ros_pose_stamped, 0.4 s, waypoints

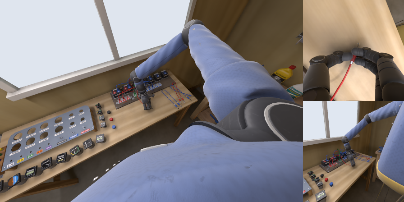R 583 -211 11, -24 -17 -96, -86 50 13, 0, tips 0 -14 159, 15 4 158, -15 13 161. Base. Head -24 57. Camera 123 -34 869, 50 -22 -84, -40 -92 0
pose: {position: {x: 0.5832, y: -0.2114, z: 0.0108}, orientation: {x: 0.499, y: -0.854, z: 0.011, w: 0.149}}
gripper: {position: 0.0000}
thumb: {thumb_x: 0.0000, thumb_y: -0.0136, thumb_z: 0.1587}
index: {index_x: 0.0152, index_y: 0.0040, index_z: 0.1579}
middle: {middle_x: -0.0152, middle_y: 0.0132, middle_z: 0.1608}
base: {forward: 0.0000, left: 0.0000, turn_left: 0.000}
head: {pan: -0.411, tilt: 0.988}

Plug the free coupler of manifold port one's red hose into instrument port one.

pose: {position: {x: 0.6032, y: -0.1944, z: 0.1107}, orientation: {x: 0.513, y: -0.856, z: 0.001, w: 0.065}}
thumb: {thumb_x: 0.0000, thumb_y: -0.0051, thumb_z: 0.1534}
index: {index_x: 0.0152, index_y: 0.0035, index_z: 0.1583}
middle: {middle_x: -0.0152, middle_y: 0.0012, middle_z: 0.1548}
head: {pan: -0.409, tilt: 0.987}
